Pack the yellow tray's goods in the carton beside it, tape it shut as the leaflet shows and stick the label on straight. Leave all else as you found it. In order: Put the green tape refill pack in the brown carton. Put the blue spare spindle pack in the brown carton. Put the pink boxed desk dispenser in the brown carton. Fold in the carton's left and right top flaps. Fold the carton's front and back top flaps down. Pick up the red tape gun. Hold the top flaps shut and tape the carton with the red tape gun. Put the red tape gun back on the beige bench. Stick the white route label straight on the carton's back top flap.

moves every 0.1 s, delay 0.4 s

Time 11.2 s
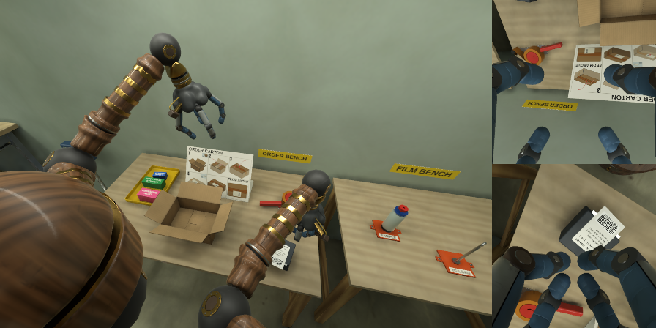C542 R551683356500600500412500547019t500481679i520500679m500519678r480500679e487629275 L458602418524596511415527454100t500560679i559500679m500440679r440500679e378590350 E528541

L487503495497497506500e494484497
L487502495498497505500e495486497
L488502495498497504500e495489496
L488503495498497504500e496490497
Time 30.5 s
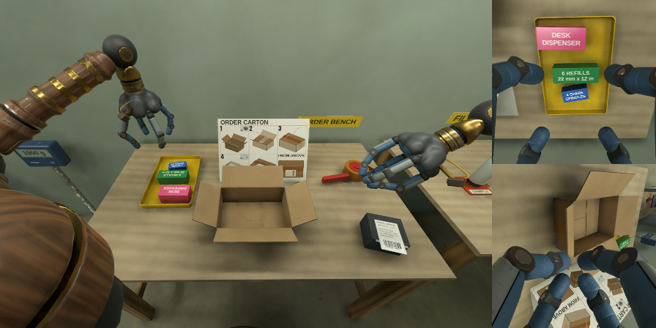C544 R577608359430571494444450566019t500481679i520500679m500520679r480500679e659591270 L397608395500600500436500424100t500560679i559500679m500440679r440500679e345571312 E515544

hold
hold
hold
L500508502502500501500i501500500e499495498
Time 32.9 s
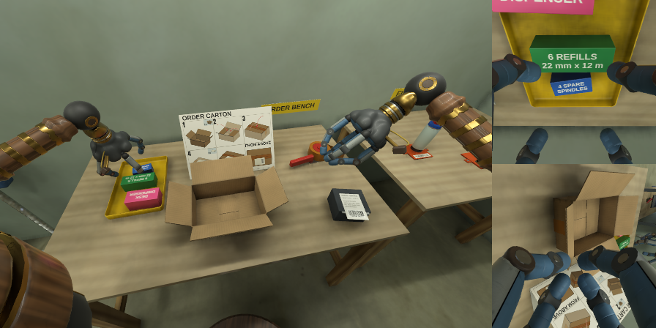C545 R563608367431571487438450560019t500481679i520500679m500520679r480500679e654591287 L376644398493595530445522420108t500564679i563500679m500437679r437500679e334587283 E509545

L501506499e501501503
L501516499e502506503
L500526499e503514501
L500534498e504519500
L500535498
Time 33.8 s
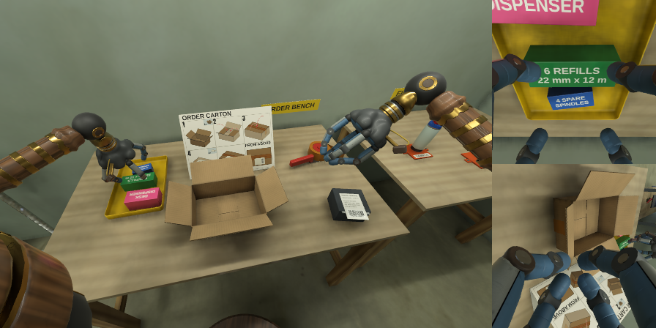C545 R563607367431571487438450560019t500481679i520500679m500520679r480500679e654591287 L376656398494595530445522420108t500564679i563500679m500437679r437500679e335592282 E509545

L501510499
L501504499
Le500497503
hold
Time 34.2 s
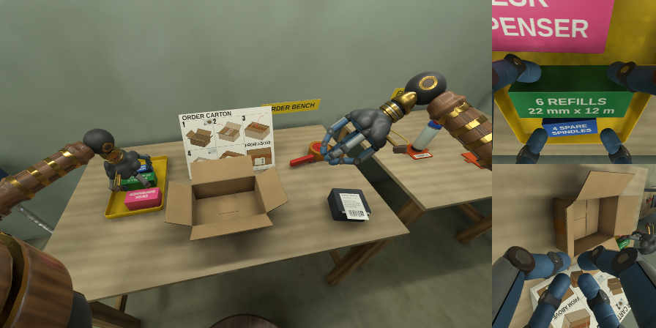C545 R563607367431571487438450560019t500481679i520500679m500520679r480500679e654591287 L376670397494595530445522420108t500564679i563500679m500437679r437500679e337601281 E509545

Lt500497500i498500500m500503500r503500500
Lt500491500i492500500m500508500r508500500
L500499499t500488500i488500500m500512500r512500500
Lt500488500i488500500m500512500r512500500
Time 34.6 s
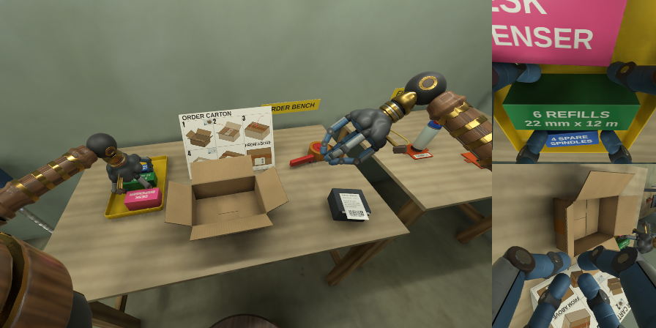C545 R563607367431571487438450560019t500481679i520500679m500520679r480500679e654591287 L376672397493595530445522419108t500564679i563500679m500437679r437500679e337601281 E509545

Lt500487500i488500500m500512500r512500500
Lt500494500i490500500m500506500r506500500
Lt500499500i499500500m500501500r501500500
Lt500497498i496499498m501505498r506501498
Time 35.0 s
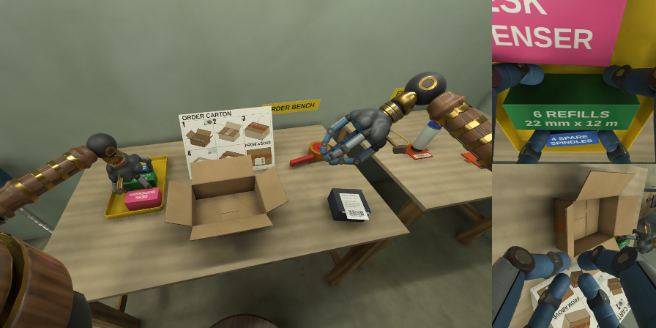C545 R563607367431571487438450560019t500481679i520500679m500520679r480500679e654591287 L376672397493595530445522419093t500556679i557500679m500443679r443500679e337601281 E509545

Lt500493497i492499497m501510497r511501497
Lt500491497i489499496m501512496r513502496
L501497499
L501486499i490498497r510503497
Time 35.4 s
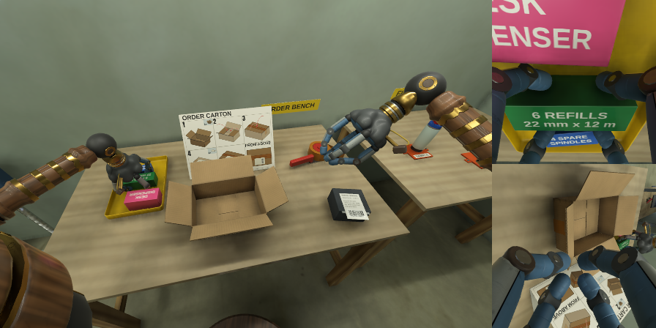C545 R563607367431571487438450560019t500481679i520500679m500520679r480500679e654591287 L376672397493595530445522419079t500549680i549501679m499450679r450499679e337601281 E509545

L501475499
L500471499i492497498m502508498
L500472499i492496498
L501482499
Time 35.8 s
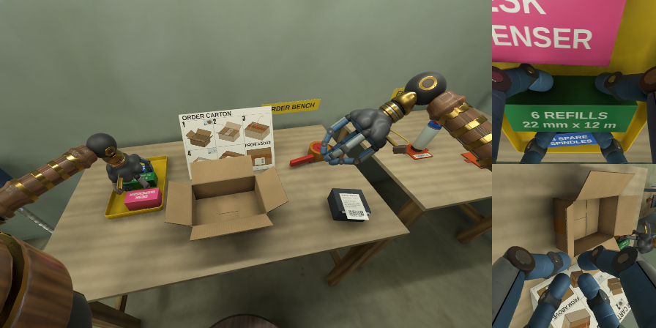C545 R563607367431571487438450560019t500481679i520500679m500520679r480500679e654591287 L376671397494595530445522419073t500547679i547502678m499454678r453499678e337600281 E509545

Lr509504498
hold
L500499499
L500497499i492496498m503508498r509505498
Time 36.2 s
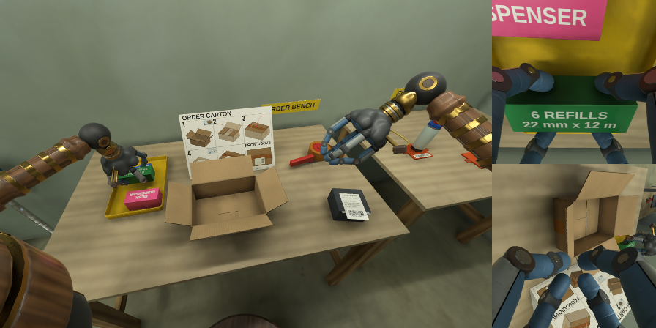C545 R563607367431571487438450560019t500481679i520500679m500520679r480500679e654591287 L376660398493595530445522419073t500547679i546501678m499454678r453499678e336595282 E509545

L501488498500501500500e499491503
L503477498500503500500e498486504
L510465496500507500500e497481504
L517458495500512500500i492495498r509506497e497478505
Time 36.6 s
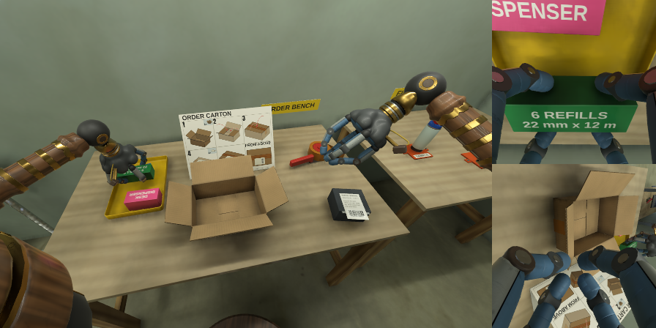C545 R563607367431571487438450560019t500481679i520500679m500520679r480500679e654591287 L376660397493595530445522419073t500547679i546501678m499454678r453499678e336595282 E509545

L521454494500515500500e497476505
L525457492500516500500e499478507
L530464491500517500500e500482508
L535473490500518500500e501487509
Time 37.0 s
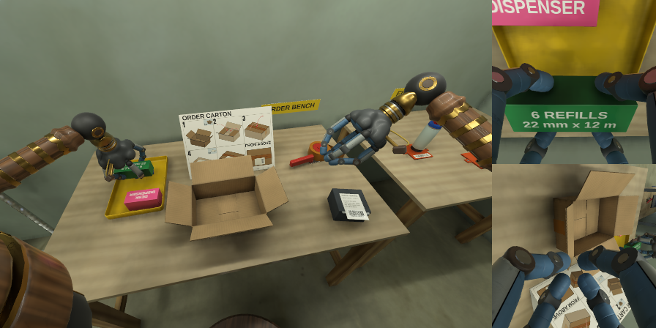C545 R563607367431571487438450560019t500481679i520500679m500520679r480500679e655591287 L378651397495595530441522422073t500547679i546501678m499454678r453499678e335590282 E509545

L540483489500518499500e504494513
L543489488500518499500i492495497m504508497r509507497e505496515
L546495486500518500500
L549497486500519500500
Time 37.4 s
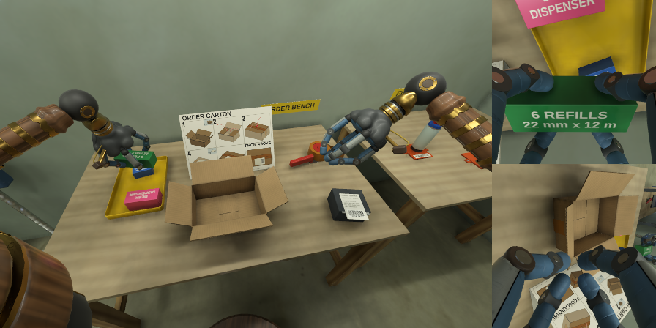C545 R563607367431571487438450560019t500481679i520500679m500520679r480500679e654591287 L391631393503595531422522442073t500547679i546501678m499454678r453499678e334578285 E509545

L551499486500519499500
L550499486499519499500e509501523
L549499485499519500500i492494497m505508498e512498527
L550499485500519500500e514500529
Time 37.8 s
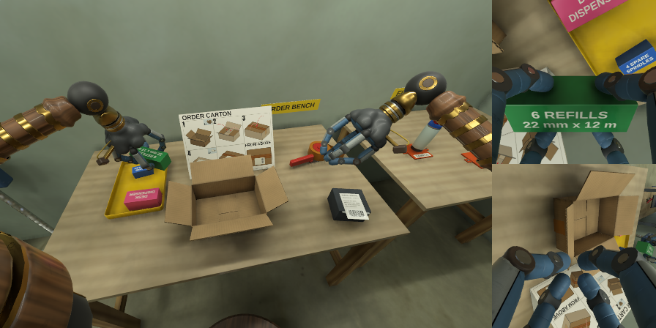C545 R563607367431571487438450560019t500481679i520500679m500520679r480500679e654591287 L408627389510595529410521463073t500547679i546501678m499454678r453500678e335577289 E509545

L550499486500518499500e516502530
L550498486500518499500e519502532
L550499486500519499500e521501533
L550499486500519499500e522501533
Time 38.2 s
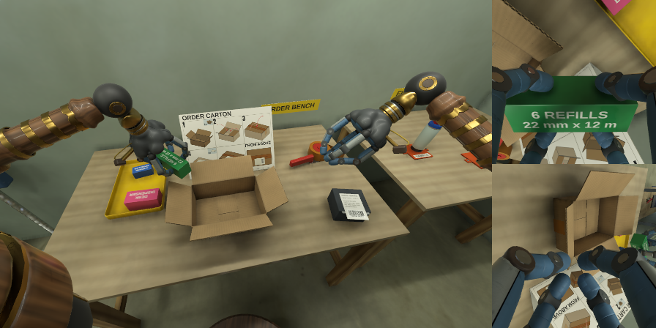C545 R563607367431571487438450560019t500481679i520500679m500520679r480500679e654591287 L433628382519595524402521494073t500547679i546501678m499454678r453500678e341578302 E509545

L550499486500519499500e525501534
L549499486500519500500
L547500487500517500500i492494498m506508498
L545502487500515499500
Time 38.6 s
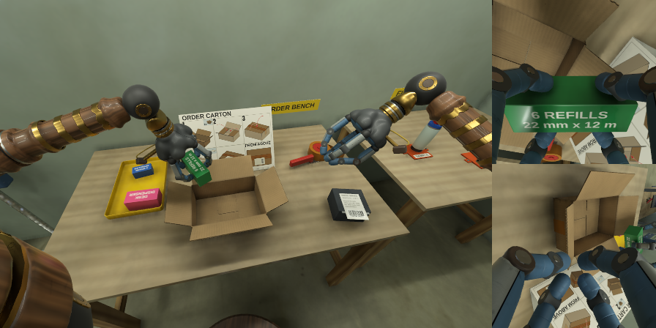C545 R563607367431571487438450560019t500481679i520500679m500520679r480500679e654591287 L456628376525595517405521522073t500547679i546501678m499454678r453500678e349578316 E509545

L546508486500512499500e532505530
L547513486500509499500e536506530
L538514489e530507523
L525512492
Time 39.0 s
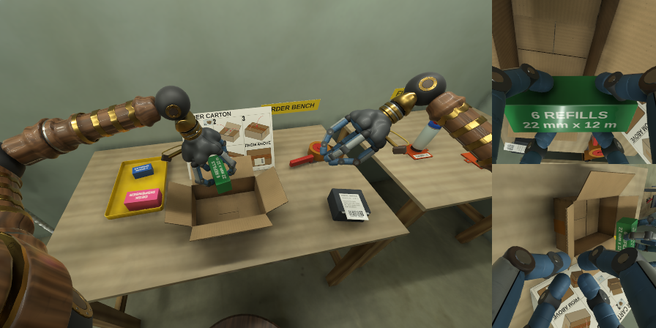C545 R563608367431571487438450560019t500481679i520500679m500520679r480500679e654591287 L478628370529595509415521547073t500547679i546501678m499454678r453500678e362579331 E509545

L510507495500500500500
L501501498
hold
L499499499500500499500
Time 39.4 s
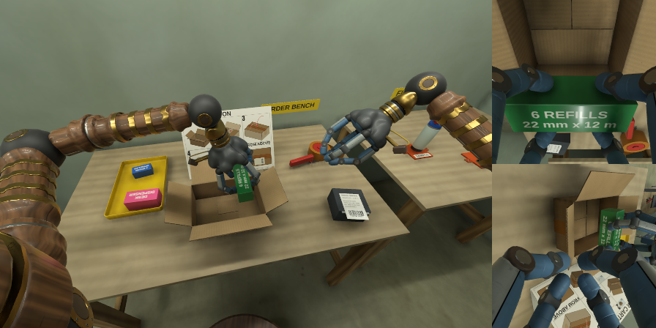C545 R563607367431571487438450560019t500481679i520500679m500520679r480500679e654591286 L495633365530595506420522557073t500547679i546501678m499454678r454500678e372580340 E509545

L500501499
L500509500
L499520501i492493497m507508498
L499530500
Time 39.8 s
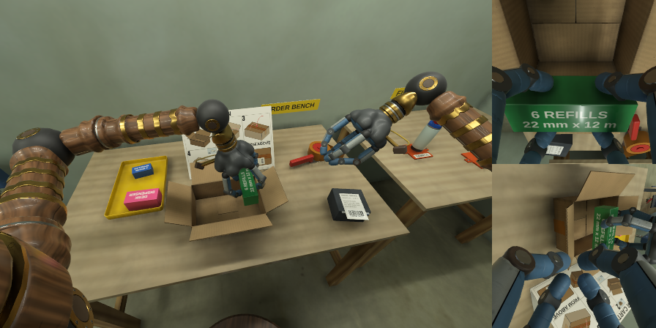C545 R563607367430571487438450560019t500481679i520500679m500520679r480500679e654591287 L498635364530595506420521557073t500547679i546501678m499454678r454500678e375581342 E509545

L500536499e500521496
L500539499e501520496
L499538499
L499535499
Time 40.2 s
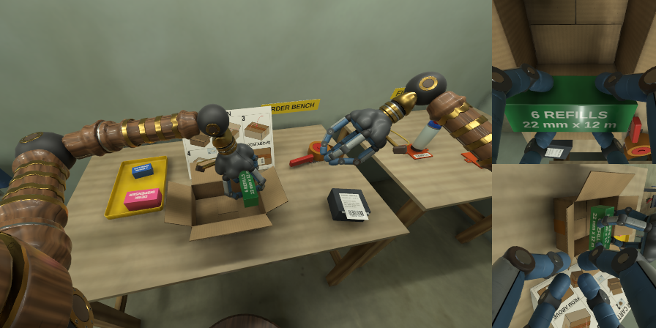C545 R563607367430571487438450560019t500481679i520500679m500520679r480500679e654591287 L498642365530595505421522557073t500547679i547501678m500454678r454500678e375587340 E509545

L499532499
L499524499
L499517498
L499511499
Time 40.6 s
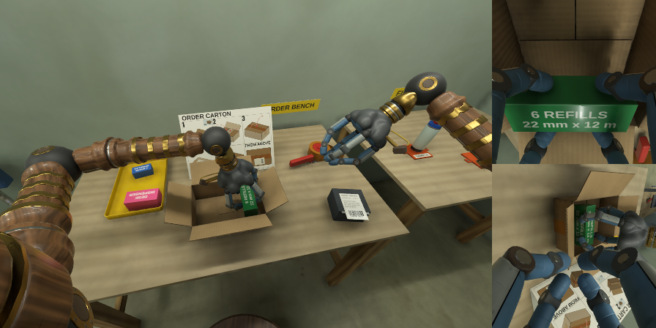C545 R563607367430571487438450560019t500481679i520500679m500520679r480500679e654591286 L498657365530595505421522557073t500547679i547501678m500454678r454500678e375594339 E509545

L499508499t500494498i494496498m504506498r506504498
Lt500498499i498498499m502502499r502502499
Lt500501500i501500500m500499500r499500500
Lt500502500m500499500r499501500
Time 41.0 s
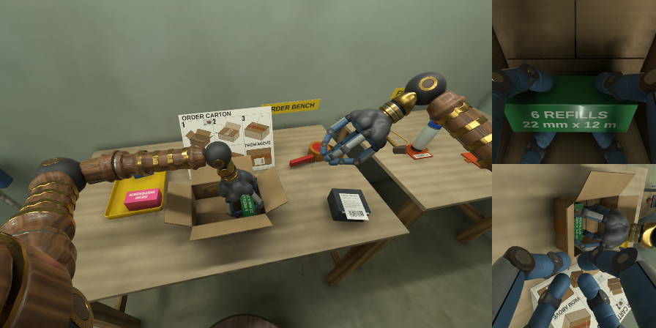C545 R563607367430571487438450560019t500481679i520500679m500520679r480500679e654591286 L498670365530595505421522557073t500547679i547501678m500454678r454500678e375602336 E509545

Lt500502500i502499500m500498500r498501500
Lt500502500i503499500m501497500r498501500
Lt500506500i507499500m501494500r494501500
Lt500507500i508499501m501494501r492501501
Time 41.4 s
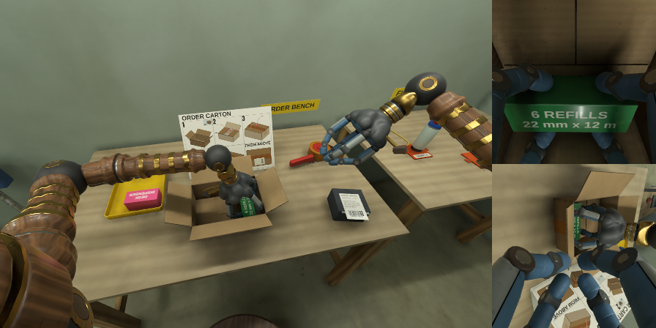C545 R563608367430571487438450560019t500481679i520500679m500520679r480500679e654591287 L498671365530595505421522557077t500549679i548502678m499452678r452498678e375602336 E509545

Lt500505500i505499501r491501501
Lm501497501r492501501
L500498499
L500490499m500499500e501492504
L500480499
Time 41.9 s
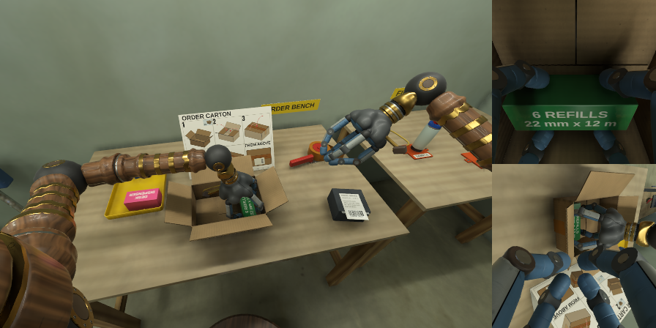C545 R563608367430571487438450560019t500481679i520500679m500520679r480500679e654591287 L498671365530595506421522557089t500555679i555501678m500447678r447500678e375602336 E509545

L500469499r499499500
L498461500
L492456502501499502500r502499500
L486456505501498503500r503500500e494469504
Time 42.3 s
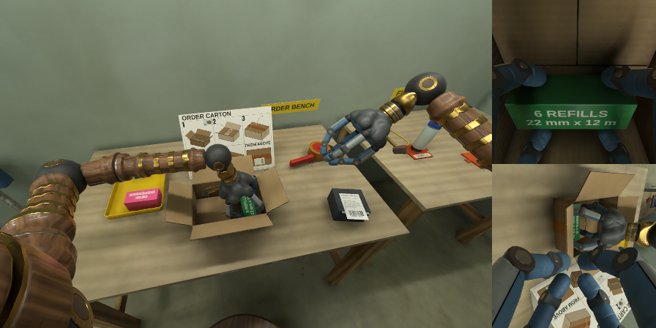C545 R563607367430571487438450560019t500481679i520500679m500520679r480500679e654591287 L498668365530595506420522556092t500556679i556500679m500445679r441501679e375599337 E509545

L479458507501498503500r503500500e491467500
L472461510501498504500
L466469512501498504500
L462479514501498504500r501500500
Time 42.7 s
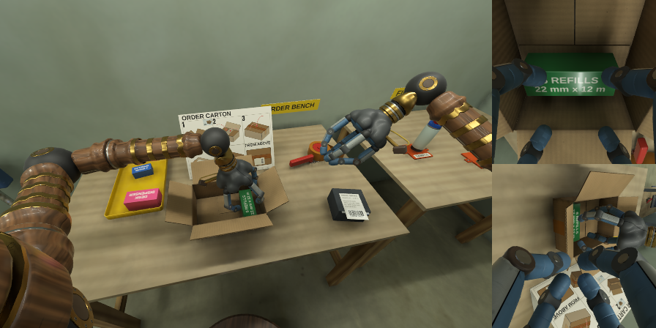C545 R563607367430571487438450560019t500481679i520500679m500520679r480500679e654591287 L495651366529596507419520556092t500556679i556500679m500445679r442500679e373588339 E509545

L459488516501498504500e483487485
L457494517501497504500e480488482
L455497518501497504500
L453499518501498505500m500499500
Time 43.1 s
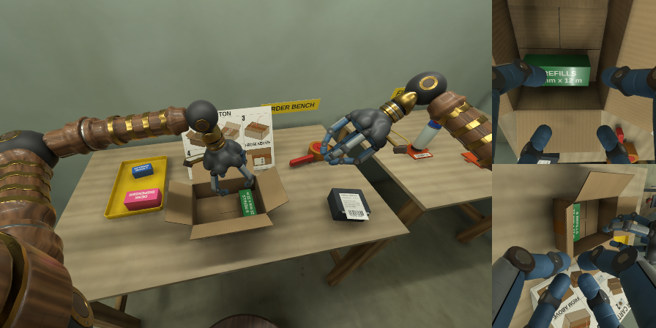C545 R563607367430571487438450560019t500481679i520500679m500520679r480500679e654591287 L482635371523597510417514553092t500556679i556500679m500445679r444500679e365577334 E509545

L453500518501498505500
L453499518501497504500e485495482
L453499518502497504500e484492481
L452499518502498505500e487493483
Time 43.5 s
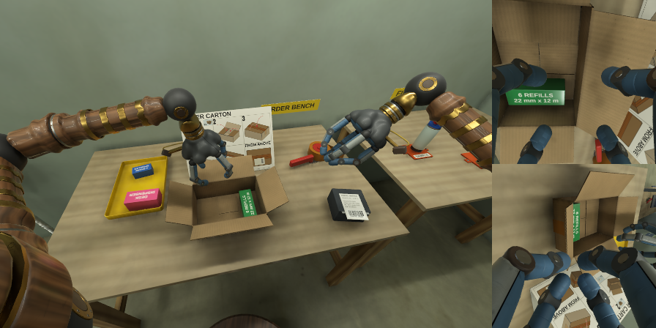C545 R563608367430571487438450560019t500481679i520500679m500520679r480500679e654591287 L465633378518598512414509551092t500556679i556500679m500445679r444500679e358574327 E509545

Re498501503 L453499518501498505500e489495487
L453499519502497504500i501500500r499500500e491493487
L453501518502497504500
L453498518502498505500
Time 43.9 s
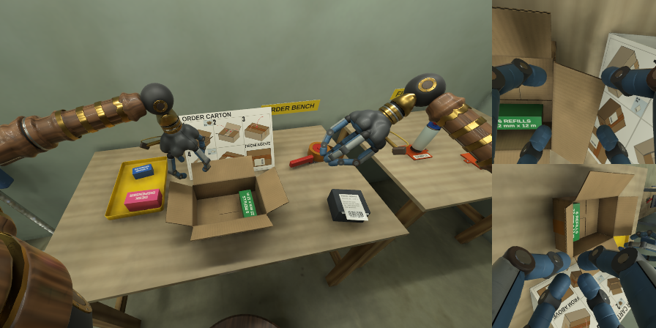C545 R563607367431571487438450560019t500481679i520500679m500520679r480500679e654590287 L441633388510598514412502548092t500556679i556500679m500444679r444500679e349571316 E509545

L453499518502498505500
L453499518501497505500e495494492
L454499518501497504500e497494495
L455500518502498504500e497496495
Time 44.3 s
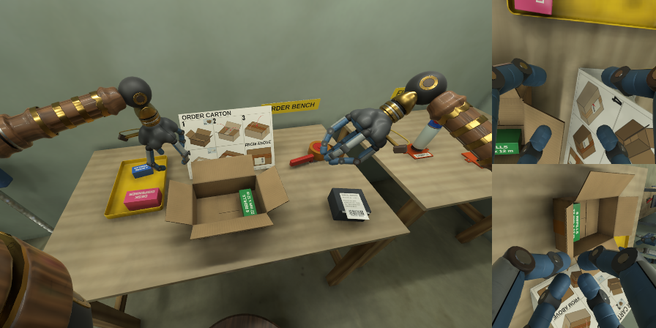C545 R563607367431571487438450560019t500481679i520500679m500520679r480500679e654591287 L420633397504599516410496544093t500556679i556500679m500444679r444500679e344569309 E509545

L457503516502498504500
L460508515502498504500
L462518515
L463525515501499502500e501514501
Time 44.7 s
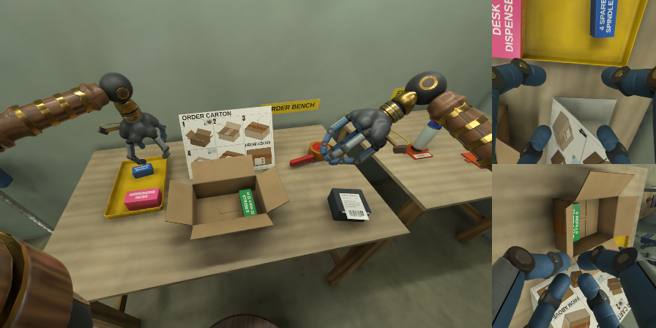C545 R563608367431571487438450560019t500481679i520500679m500520679r480500679e654591287 L398634405498598517409491541093t500556679i557500679m500444679r444500679e342567305 E509545

L471525511e502512503
L482519507e502511503
L492510502e502505504
Le501501502
